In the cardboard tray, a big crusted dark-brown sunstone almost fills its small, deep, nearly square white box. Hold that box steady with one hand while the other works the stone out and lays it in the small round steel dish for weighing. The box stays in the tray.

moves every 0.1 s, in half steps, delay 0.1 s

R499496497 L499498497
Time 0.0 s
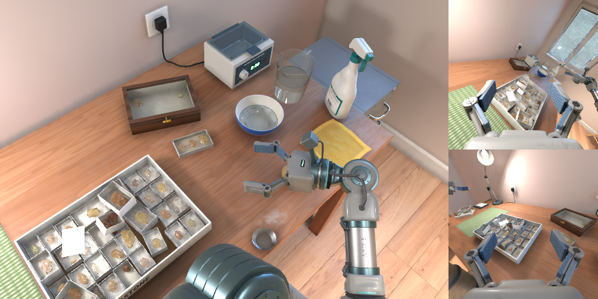C554 R518658356404517522523508597096e564674269 L384646287530506595587457476096e398690177

B499497500
B497490500
B494479500
B492469500
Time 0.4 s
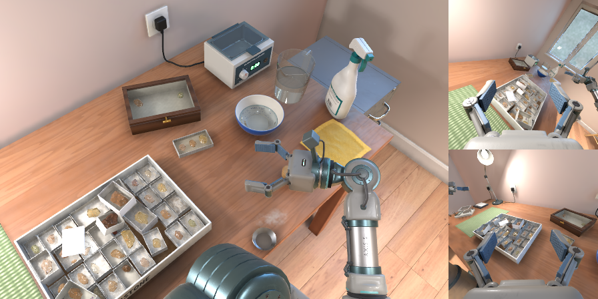C554 R519657356404518522523508597096e566674270 L385647287530506595587456475096e399690178

B489459500
B487451501
B485444501
B484441500
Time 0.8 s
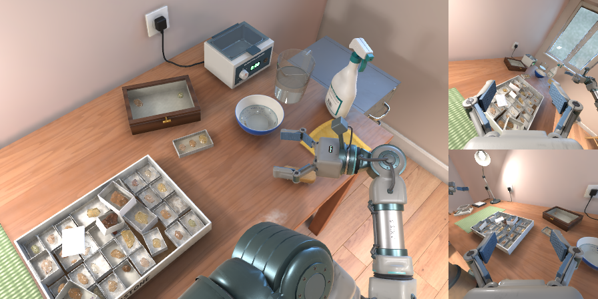C554 R536658367404517521523508597096e581674279 L403647297530506595587457476096e414690187

B482437500
B482436501
B482436501
B482437500
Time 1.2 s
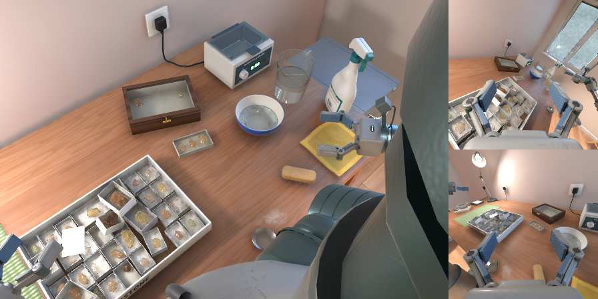C554 R561658381404517521523508597096e605674293 L428646312530506595587457476096e438690201

B483441500
B485445500
B487452500
B489459500
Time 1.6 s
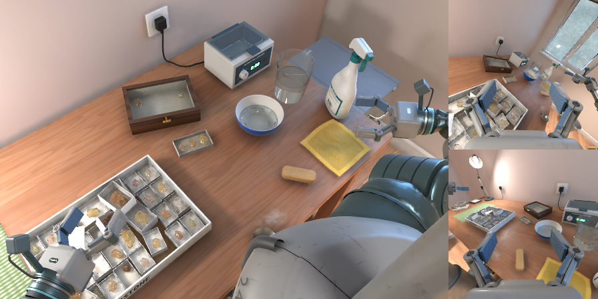C554 R585658394404517521523509597096e628674306 L451646325529506595587457476096e462690214

B491468501
B494477501
B497488500
hold
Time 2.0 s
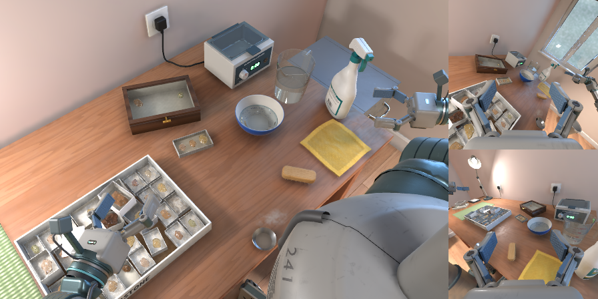C554 R596658401404517521523508597096e641674313 L462646331529507595587457476096e475690220

hold
hold
hold
hold
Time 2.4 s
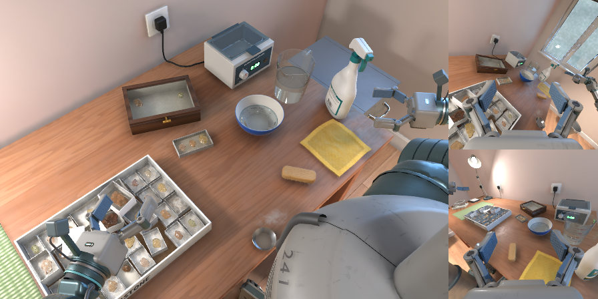C554 R594657400404517521523508597096e642674313 L461647330529506595587457476096e476690221

hold
hold
hold
hold
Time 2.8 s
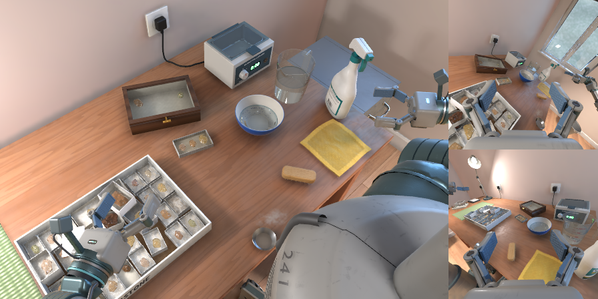C554 R595658401404517521523508597096e642674314 L462646331529506595587457476096e476690222

hold
R480500494502496497460 L494504499497504505460
R457504494501492494500 L489512503493508507500
R436506493504490490500 L483518504490510512500
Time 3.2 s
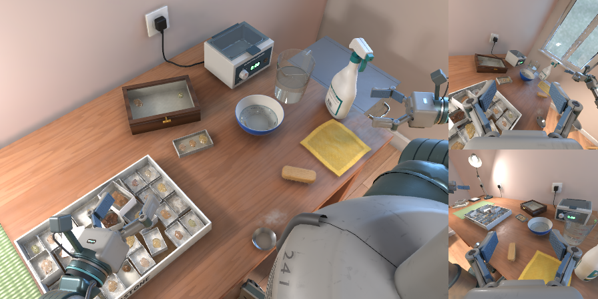C554 R592658401404518519521507598088e642674315 L461647331531509595588459475093e474689222

R423508492503488488500 L481522504488512516500
R410510489504486486500 L478526505487514518500
R403512489504484486500 L475528506485516521500
R399512488505484484500 L475528506483518523500
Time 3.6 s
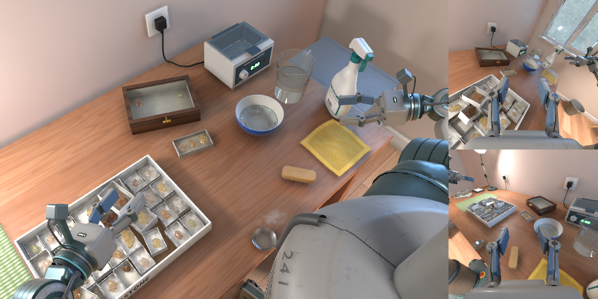C554 R575661399404527510512504599056e642675320 L457653333538521590589466470056e465686223

R399512488505484484500 L475528506482518522500
R400512487505482484500 L475528506483516520500
R400512487505482484500 L477528507485516521500
R401512488505484484500 L478528505483518523500
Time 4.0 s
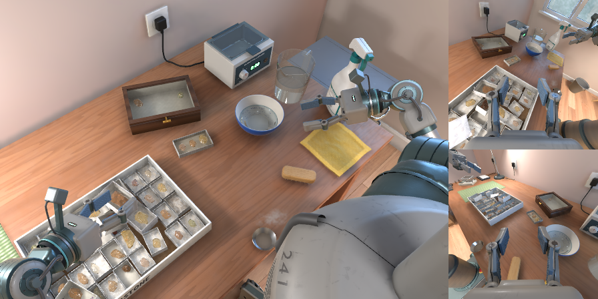C554 R553665397407537499499500600056e641675333 L451660335544539581590476462056e454680227

R401512488505484484500 L476526504482518522500
R404514484504484486500 L475526503482516522500
R404516480504484486500 L475526506483516523500
R407518472505484484500e447498580 L475526506483518523500
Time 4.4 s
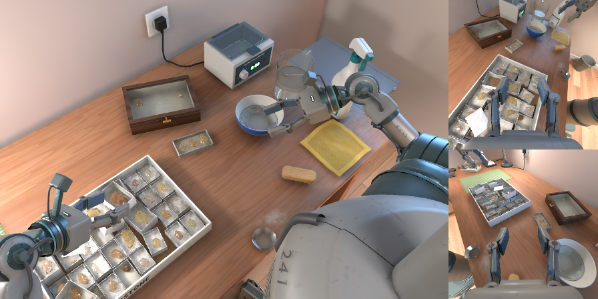C554 R531669395413547489486498599056e637673352 L446666337546556569587486453056e445674232

R409520464507484485500e438504569 L476526504483518520500
R411524458506484487500e430508562 L476528504482516522500
R413526458504486486500e422512553 L476528504483516523500
R413524455504486486500e409516544 L475526506485516521500
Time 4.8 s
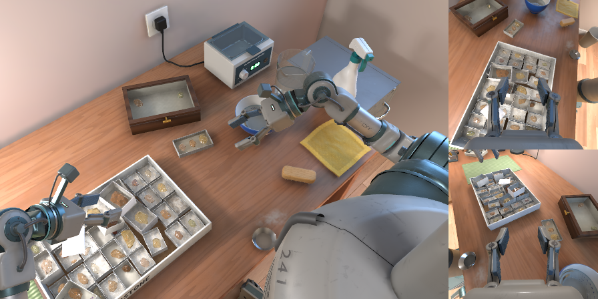C554 R511674387420557480474496596056e624674368 L441673339544571554582493443056e439668239

R413524455504484486500e402516536 L475526506485516521500
R411526454504484486500e395516529 L475528506483518523500
R413526455504484486500e391514519 L475530506483518523500
R414524456504486486500 L476536508483516520500
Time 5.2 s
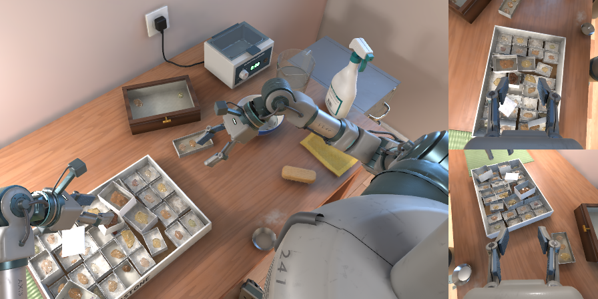C554 R492680378429565473462497593056e604677376 L435679341538584540574498433056e435664246

R418522458504486486500 L479540511486514519500
R427520462505486489500 L486546510490510515500
R435518464504488490500 L494550510494508510500
R445516470504490490500 L501548510
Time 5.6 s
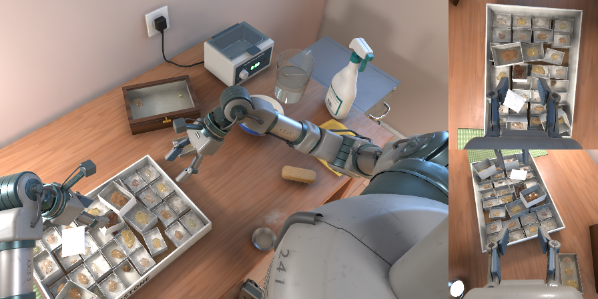C554 R475686370439572468453498588056e583678378 L431690343530591528568500427056e434661253

R454512476503492492500 L505542510
R462508481501494494500 L507534507e515516510
R472506485502496497500 L507524504499500502500e512514510
R488502490501498498500 L503512502
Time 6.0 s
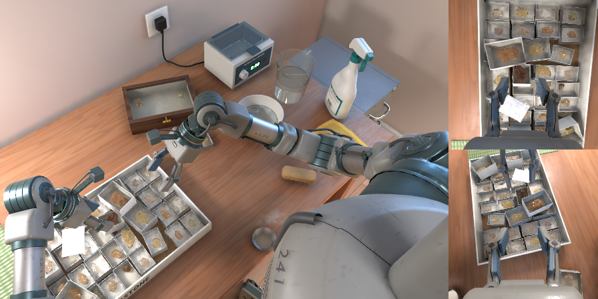C554 R465689365445576466447500585056e570677377 L432699345530592527567500426056e436664255

R498498496
hold
L503496499
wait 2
R504496500 L503494499
R504494500 L504492500
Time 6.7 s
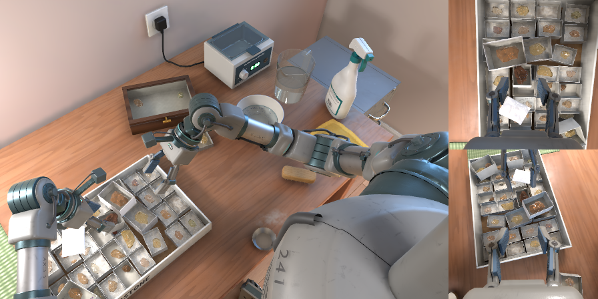C554 R464689365446577466447500585056e568677377 L432700346529592526567500426056e437664255

L504494500
R503496499
hold
hold
L503500502493498507497
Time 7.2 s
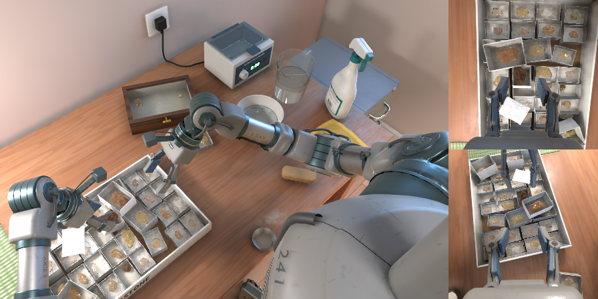C554 R464689365446577466447500585056e568677377 L432700346529592526567500426056e437664255

L507504504485498517500
L507506507481500523500
L509506508478500524500
L507506507479500522500
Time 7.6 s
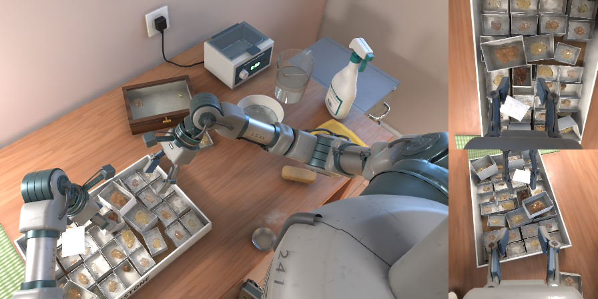C554 R464689365446577466447500585056e568677377 L433701347520596518568500426053e437663259

L506506506482500522500
L507504504487500518500
L506502501489500514500
L504498500493500507500
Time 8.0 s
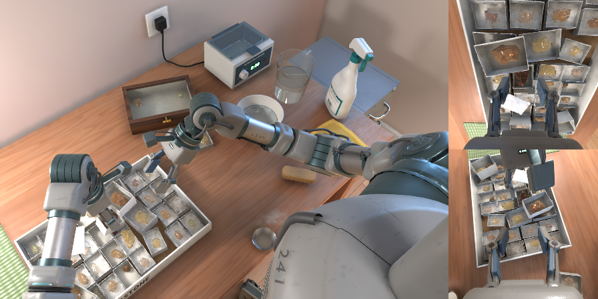C554 R464689365446577466447500585056e568677377 L434703348505600504568500427053e438661267

hold
hold
hold
L500506500
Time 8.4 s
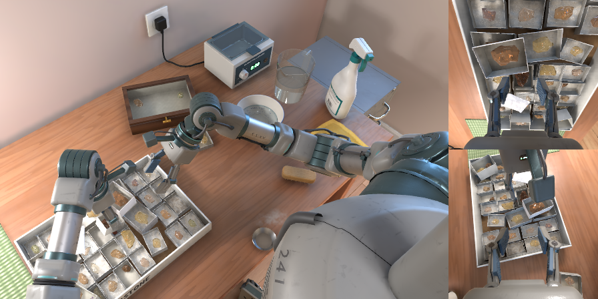C554 R464689365445577466447500585056e568677377 L434703349501600501568500427053e438660268

L502516501499500502500
L503520499
L503518499499500502500
L503516499
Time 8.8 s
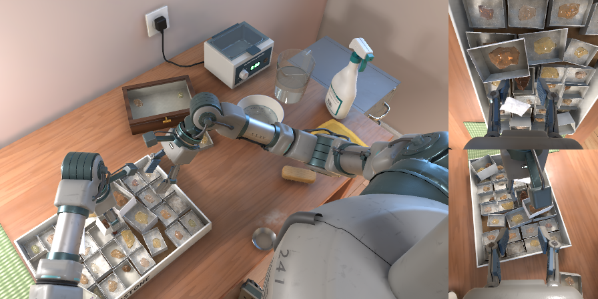C554 R465689365446577466447500585056e568677377 L434707349501600500568500427053e439661269

L503514499
hold
hold
hold
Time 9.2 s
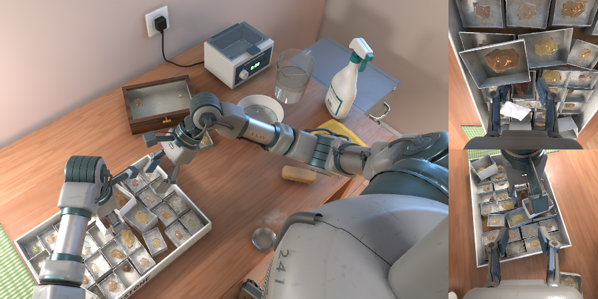C554 R464689365446577466447500585056e568677377 L435710349500600500568500427053e439662269

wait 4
L501498498500500500488
hold
hold
L501496498
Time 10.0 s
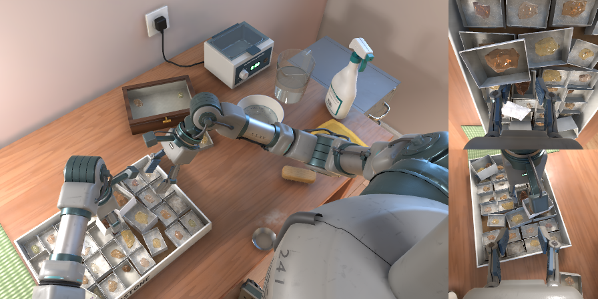C554 R465689365445577466447500585056e568677377 L434710349500600500568500427043e439662269

L501496498500500500497
hold
hold
L498494496
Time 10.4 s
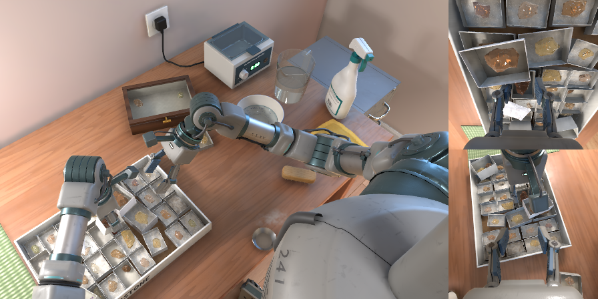C554 R465689365446577466447500585056e568677377 L434710349501600500568500427043e439662269

L495490492
L494488491
L494490491
L495492490507500493500
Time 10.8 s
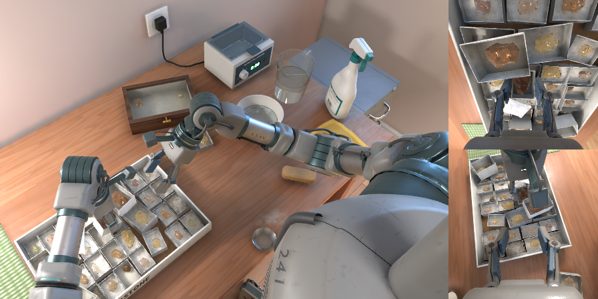C554 R464689365445577466447500585056e568677377 L433709348500600500568500427043e439661268

L495494490515500483500e499512468
L493496489520498479500
L496498488521500478500
L497498489521500478500
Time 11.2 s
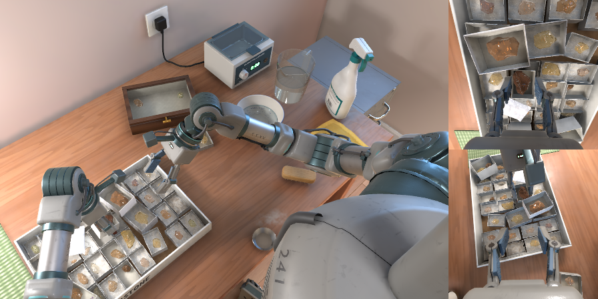C554 R465689365446577466447500585056e568677377 L432708346512599511568500427043e438663262

L496498491520500479500
L495498490520500479500
L495498490520500479500
L498498492521500478500
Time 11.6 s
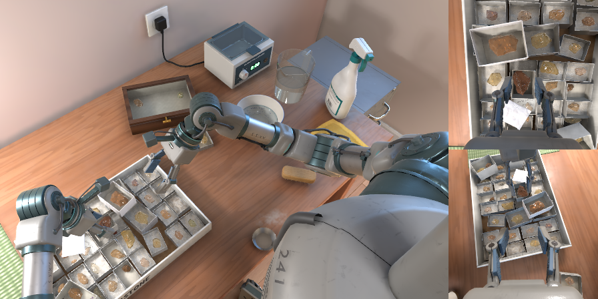C554 R464689365445577466447500585056e568677377 L430708344528593526568500427043e438665254

L497498493521500478500
L499500494521500478500
L500502496521500478500
L498502496521500478500
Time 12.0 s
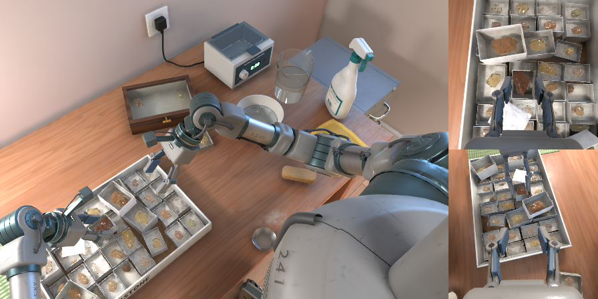C554 R464689365446577466447500585056e568677377 L430709343542582539568500427043e439668248

L498500496521500478500
L500500496521500478500
L500502496521500478500e517518506
L499502497521500478500
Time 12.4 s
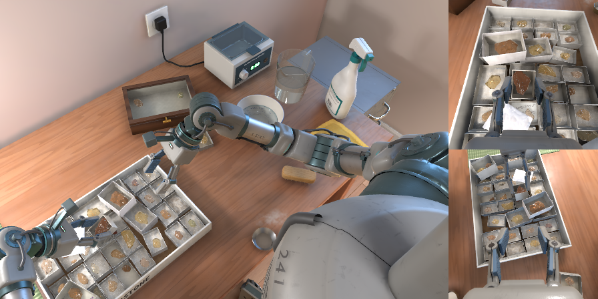C554 R464689365446577466447500585056e568677377 L429710342555566551568500427043e441671246

L499502497520498479500
L501498498513498487500
hold
hold
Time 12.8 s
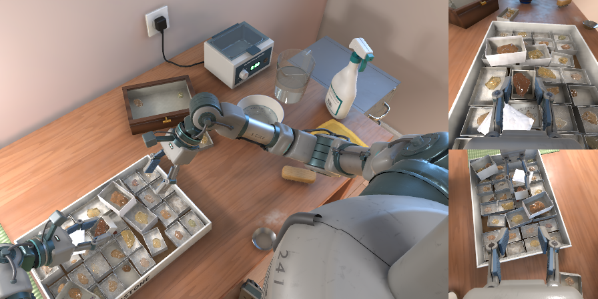C554 R464689365446577466447500585056e568677377 L428710342562552559568500427043e444674247

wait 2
L501498498
L503500499
L503500499
hold
